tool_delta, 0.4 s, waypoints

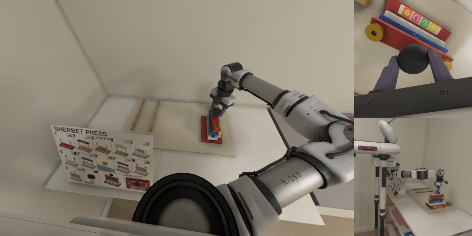R 215 480 452, 0 100 0, 57 0 -82, 48. Base. Head 7 50. Camera 1461, 0 77 64, 100 0 0

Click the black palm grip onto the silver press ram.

R500500501500500500490 B500500500
